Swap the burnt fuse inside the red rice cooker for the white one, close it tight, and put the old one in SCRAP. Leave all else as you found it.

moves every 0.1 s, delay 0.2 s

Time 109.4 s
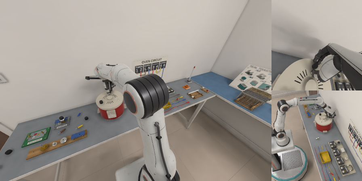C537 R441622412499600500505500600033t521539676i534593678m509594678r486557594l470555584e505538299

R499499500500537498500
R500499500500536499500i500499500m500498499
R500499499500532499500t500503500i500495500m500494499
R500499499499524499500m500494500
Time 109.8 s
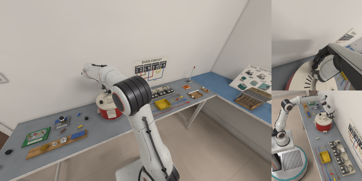C537 R441622412499600500551500586033t521539676i534593678m509594678r486557594l470555584e497543305

R500500499499514499500t500503500i499495500
R501500499499506499500t500503500i499495500m500495500
Ri500495500m500494500
Rt500503501i500499500m500499500
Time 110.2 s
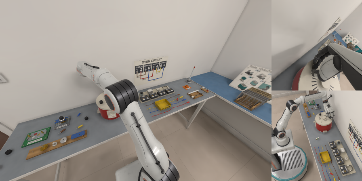C537 R440622412499600500578500562025t522542676i534588678m509588678r486557594l470555584e489551312

R501499499500500500500t500503500
Rt500501499i500497499m499496498
Rt500506498i499493498m499492497r500500497l500500498
Rt501511496i499490497m499490496r500500496l500500496
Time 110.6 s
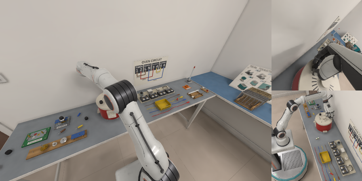C537 R440622412500600500579500561021t522545677i534587678m509587679r486557594l470555584e488551313

Rt501514496i498491497m500490496r500500496l501500496
R501499499500495500500t501514496r500500496l501501496
R501499499500487500500r500500496l501501496
R501498499500477501500r500500496
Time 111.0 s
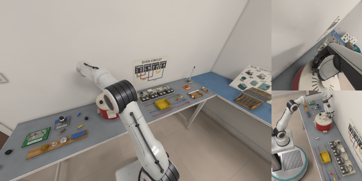C537 R441622412500600500579500562017t522546676i534584678m509584678r486557590l470556581e489551312

R501499499500468501500m499492497r499501496l500501497
R502499498500464501500r499501496l500501497
R502499498500462501500
R502499498500462501500t500514496r500501497l500501497
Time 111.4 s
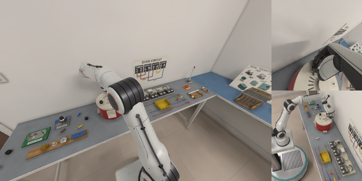C537 R441622413500600500556500583017t522545676i534584678m509584678r486557585l470557577e495545306

R502499498500463501500
R502499498500466502500
R503500498500469502500r499502499l500501499
R503500498500471502500
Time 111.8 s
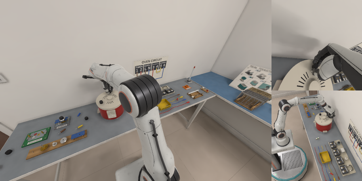C537 R441622412501600499497501600017t523546676i534584678m508584678r486558581l469558573e507537298

R502500498500474502500
R502500498500476502500t499513496r500502499
R502500499500477501500
R503500499499477501500
